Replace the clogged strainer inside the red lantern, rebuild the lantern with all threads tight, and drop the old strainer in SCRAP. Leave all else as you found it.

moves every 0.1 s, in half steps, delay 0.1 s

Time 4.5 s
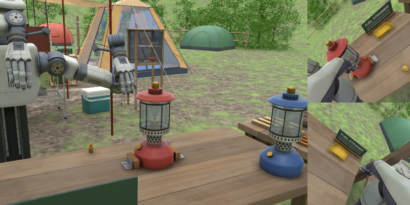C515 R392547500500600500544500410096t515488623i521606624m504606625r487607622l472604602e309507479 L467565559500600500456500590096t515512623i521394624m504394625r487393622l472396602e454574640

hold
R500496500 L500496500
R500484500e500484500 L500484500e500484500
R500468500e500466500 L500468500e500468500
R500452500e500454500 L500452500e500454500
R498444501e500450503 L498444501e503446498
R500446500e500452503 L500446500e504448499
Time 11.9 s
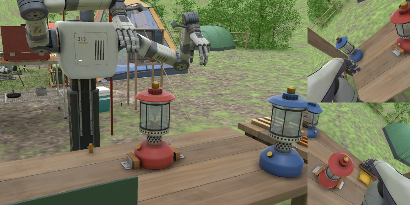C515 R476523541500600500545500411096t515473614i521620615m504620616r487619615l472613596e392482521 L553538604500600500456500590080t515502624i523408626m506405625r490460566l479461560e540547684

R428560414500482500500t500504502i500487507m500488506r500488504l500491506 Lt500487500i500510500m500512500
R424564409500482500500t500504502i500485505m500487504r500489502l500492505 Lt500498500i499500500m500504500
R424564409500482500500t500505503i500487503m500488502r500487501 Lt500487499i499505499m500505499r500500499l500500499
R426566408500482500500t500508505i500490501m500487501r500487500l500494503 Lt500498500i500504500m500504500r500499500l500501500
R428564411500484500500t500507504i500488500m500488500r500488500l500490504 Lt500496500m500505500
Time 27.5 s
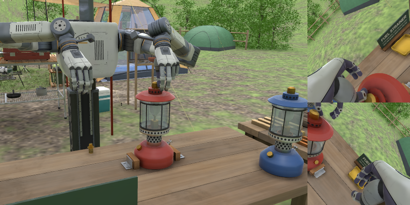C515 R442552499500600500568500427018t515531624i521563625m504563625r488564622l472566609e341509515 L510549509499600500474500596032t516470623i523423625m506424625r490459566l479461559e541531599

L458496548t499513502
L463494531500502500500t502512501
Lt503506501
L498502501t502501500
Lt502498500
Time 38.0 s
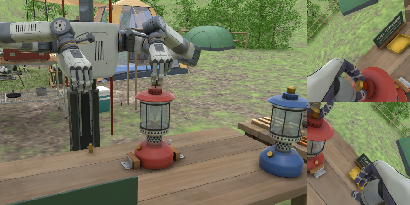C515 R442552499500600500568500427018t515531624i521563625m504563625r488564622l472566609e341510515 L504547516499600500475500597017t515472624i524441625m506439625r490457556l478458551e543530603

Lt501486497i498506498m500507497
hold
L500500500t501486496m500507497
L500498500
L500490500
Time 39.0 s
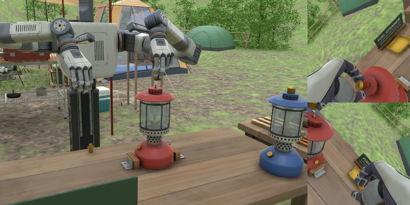C515 R442552499500600500568500427018t515531624i521563625m504563625r488564622l472566609e341510515 L506542520499600500476500597018t515472624i524441625m506439625r490457556l478458551e545528605

L553554605500508500500t502485496m499508497
L551570601500508500500t502486496
L541594581m500507497e520516631
L530612562502504499500
L524628547
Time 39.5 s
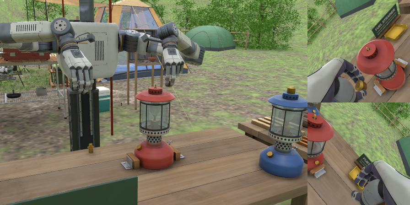C515 R442552499500600500568500427018t515531624i521563625m504563625r488564622l472566609e341510515 L519558545500600500481500598018t515472624i523441625m506439625r490457556l478458551e554534641

L520630538500502500500
L517632534500502500500
L519634536500502500500t502483495i499507497m499508496
L519632536500502500500t502481494i499508497m499509496
L517630534500502500500t502479494i498509497m499510496
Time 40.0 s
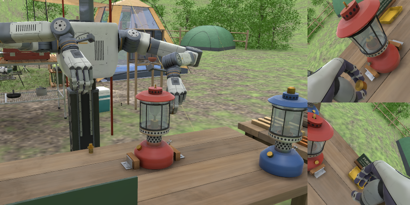C515 R442552499500600500568500427018t515531624i521563625m504563625r488564622l472566609e341510515 L523592554500600500483500599017t515472624i524441625m506439625r490457556l478458551e552539656

L515624531500502500500i498509497
L513612528500502500500t502480494
L510588520m500511495
L507564513e494514499
L502542506t501484495i499508497m500509496
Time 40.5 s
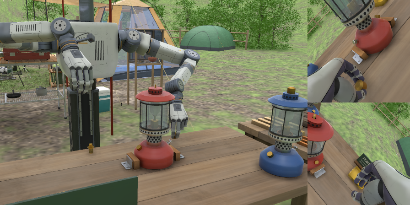C515 R442552499500600500568500427018t515531624i521563625m504563625r488564622l472566609e341510515 L527619561500600500485500599017t515471624i523440625m506439625r490457556l478458551e550545660

L501526502t501487497i499507498m500508497
L500514500t501487496
hold
Lt501483495
Lt502481494i499508497m499509496
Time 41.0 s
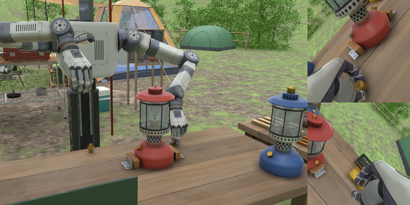C515 R442552499500600500568500427018t515531624i521563625m504563625r488564622l472566609e341509515 L527624562500600500485500599017t515472624i524441625m506439625r490457556l478458551e549546659

Lt502479494i498509497m499510496
L500500500
Lm500510496
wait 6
L500502500t501486496i499506498m500507497
Lt500496499i500502499m500502499
L502504499t500501500i500499500m500499500
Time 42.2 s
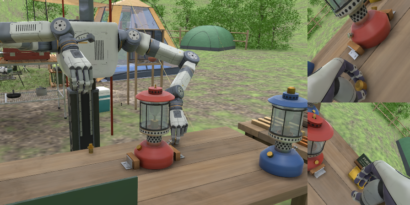C515 R442552499500600500568500427018t515531624i521563625m504563625r488564622l472566609e341509515 L527624562500600500485500599018t515473624i524440625m507439625r490457556l478458551e549546659

L502502499t500503500i500496500m500497500
L500490500t500504500i500493500m500493500
L500474500t500517500i500480500m500480500r500502503l500501501
L500450500t500526500i500471500m500472500r500502506l500502505
L500428500t500520500i500476500m500477500r500501504l500501504
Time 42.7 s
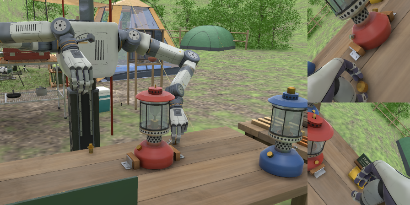C515 R442552499500600500568500427018t515531624i521563625m504563625r488564622l472566609e341509515 L527619562500600500485500599056t515490625i524419626m507418626r490459559l478460553e550543660

L500404500r500500502l501501505
L500384500m500497500r500500502l501501504
L500372500l501501504
L500372500r500500502l500500502
L500372500r500500502l500500501
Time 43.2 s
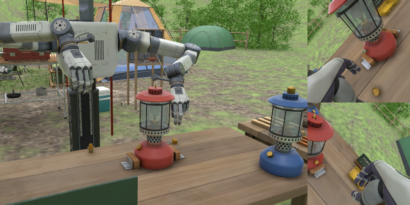C515 R442552499500600500568500427018t515531624i521563625m504563625r488564622l472566609e341509515 L527594562500600500485500599078t514500624i524407625m507407626r490459563l479461559e551534663

L500370500r500500502
L499370498r500500502
L495374494500502500500
L486384471e512496445
L475398444500504500500
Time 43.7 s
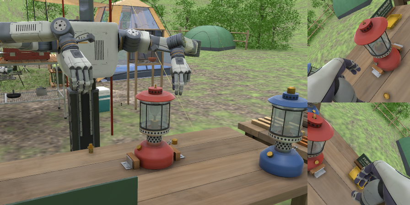C515 R442552499500600500568500427018t515531624i521563625m504563625r488564622l472566609e341509515 L526558560500600500485501599078t514500624i524407625m507407626r490459565l478461559e553527659

L459424416500506500500
L451448397500506500500
L444466388500506500500
L443472386500506500500
L444482392500506500500
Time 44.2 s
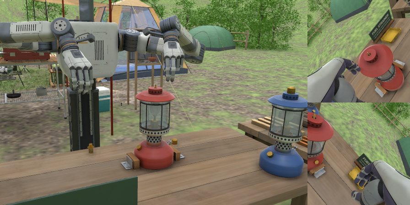C515 R442552499500600500568500427018t515531624i521563625m504563625r488564622l472566609e341509515 L514545535500600500491500600078t514500624i524407625m507407626r490459565l478461559e552531624

L449490399500506500500e463490391
L460498418499506498500
L470500438
L484502467
L493502487498502501500
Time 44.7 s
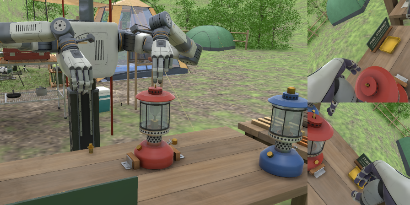C515 R442552499500600500568500427018t515531624i521563625m504563625r488564622l472566609e341509515 L504544516501600500495500600078t514500624i524407625m507407626r490459565l478461559e544529604

L500500500
hold
hold
L500520500500498500500t501495500i500505500m500505500
L500540500
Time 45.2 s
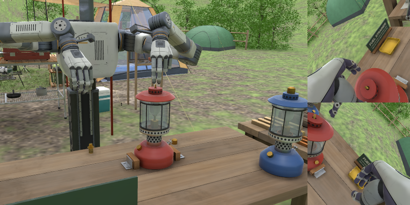C515 R442552499500600500568500427018t515531624i521563625m504563625r488564622l472566609e341510515 L504545516500600500495500600076t515499624i524408625m507408626r490459565l478461559e544530605

L500554503t500496500i500505500m500505500
L501548502t500496500i500505500m500505500
L501532502t500496500i500505500m500505500
L500512500500498500500t500496500i500505500m500505500
Lt500496500i500505500m500505500
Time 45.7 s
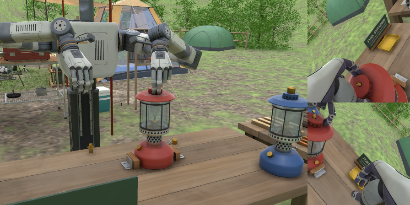C515 R442552499500600500568500427018t515531624i521563625m504563625r488564622l472566609e341510515 L504554516500600500494500600061t515492624i524416625m506417626r490459565l478461559e545535607

L499500498500500500500t500496500i500505500m500505500
Lt500496500i500505500m500506500
Lt500496500i500505500m500506500
Lt500496500i500505500m500506500
Lt500496500i500505500m500506500
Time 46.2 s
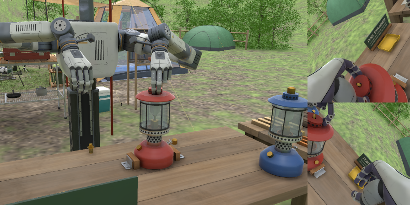C515 R442552499500600500568500427018t515531624i521563625m504563625r488564622l472566609e341510515 L504554516500600500494500600048t515487624i524424625m506425626r490459565l478461559e545535607

Lt500501500i500505500m500501500
Lt500496500i500502500m500503499
Lt501487499i499504499m500506498r500500498l501500499
Lt501478496i499508498m499510497r500500497l501500497
Lt501477496i499510498m499511497r500500497
Lt501477495i499512497m499513496r500500497l501500497
Lm500513496r500500497
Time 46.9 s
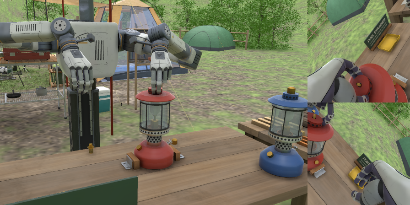C515 R442552499500600500568500427018t515531624i521563625m504563625r488564622l472566609e341510515 L504554516500600500494500600043t515484624i523427625m506427626r490459562l479461557e545535607

Li499512498l500499498
Li499511498r500500497l500500498
L500494500
R500500500500498500500 L498484501r500499497l500499498
R511500502 L498466501
R532500504501500502500 L500444500
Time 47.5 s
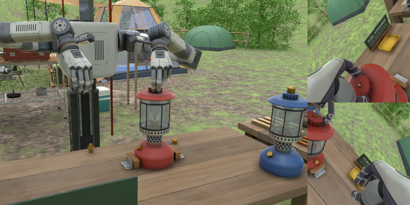C515 R442552499500600500569500427018t515531624i521563625m504563625r488564622l472566609e342510515 L504551516500600500494500600043t515485624i524427625m506427626r490459557l479460552e545534606

R561500506504502502500 L509422506r499499499l500499499
R587502508507502503500 L525404514
R607502509507502503500 L554422530500496500500
R620502509507502503500 L587466548500494500500e532484565
R624502512508504504500 L610516561500492500500e539506595
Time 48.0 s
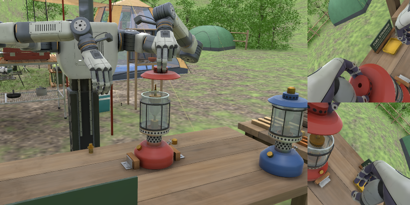C515 R461553501498600505568505426018t515531624i521563625m504563625r488564622l472566609e359508511 L511534520500600500493500600043t515485624i524427625m506427626r490458556l478459551e546526606

R625502513506504505500 L613548564500492500500e536520607
R624502512507502503500 L605568560500494500500e526526605
R623502510507502503500 L595580553500494500500e519526605
R617502509507502503500 L587590548500494500500
R613502510507502503500 L583596546500494500500
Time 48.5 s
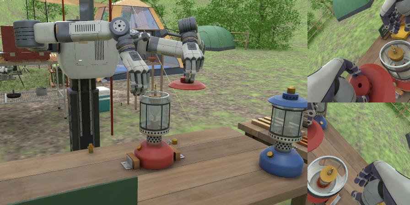C515 R495553504494599513565514426018t515531624i521563625m504563625r488564622l472566609e398508516 L539551536500600500486500599043t515485624i524427625m506427626r490458556l478459551e554531636

R599502507506502501500 L584600548502494499500
R576502507503502500500 L583598546500494500500
R548500502502502499500 L583598546500494500500
R522500499 L583598546500494500500
R504500499 L580596546500494500500
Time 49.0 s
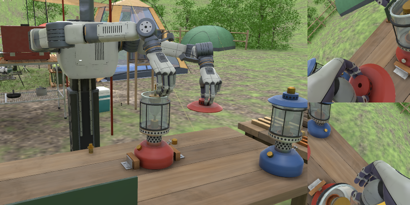C515 R512554506493598516564517425018t515531624i521563625m504563625r488564622l472566609e417509525 L561576548500600500481500598043t515485624i524427625m506427626r490458556l478459551e553534654

L581598548500494500500
L583598546499494498500
L583598546499494498500
L579598544
L571598540502496499500e496518495
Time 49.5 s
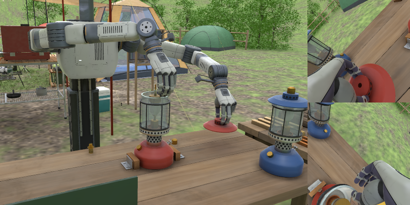C515 R512554506493599516564516425018t515531624i521563625m504563625r488564622l472566609e416509525 L581601560500600500477500597043t515485624i524427625m506427626r490458556l478459551e552537660

L555590532502496499500
L536572519
L516554508
L505536504
L500520500
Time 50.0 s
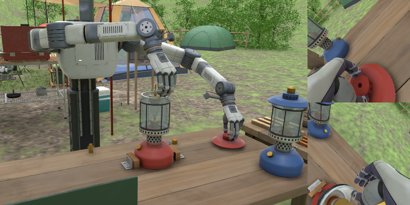C515 R512554506493599516564516425018t515531624i521563625m504563625r488564622l472566609e416509525 L589619564500600500475500597043t515485624i524427625m506427626r490458556l478459551e551542657

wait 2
L500502500
hold
R500502500 Lt501482497i499508498m500509497r500499499
R499518498501502502500 L500502500500498500500t500494499i500503499m500503499r500499500
R499538498 Lt500501500i500499500m500499500r500501500
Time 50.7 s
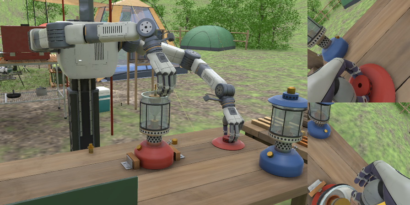C515 R512555506493598516564517425018t515531624i521563625m504563625r488564622l472566609e416509525 L589620564500600500475500597044t515486624i524427625m507427625r490457556l478459551e551543657

R500552500 Lt500503500i500497500m500497500r500501500
R500552500 L500500500t500504500i500495500m500495500
R500542500 L500492500t500512500i500486500m500484500r500500503l500500503
R500532500 L500478500t500507500i500488500m500487500r500501504l500501503
R500516500 L500460500t500503500m500493500r500501507l501502506
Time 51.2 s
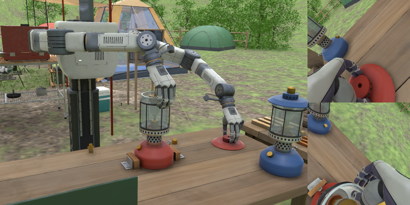C515 R512565506493598517563517425018t515531624i521563625m504563625r488564622l472566609e416514524 L589619564500600500474500597064t515495624i524416625m507415626r490459558l478459553e551543657

L500448500
L500444500t500499500r500500504l500500503
L500450500r500500502l500500502
L500468500r500500502
hold
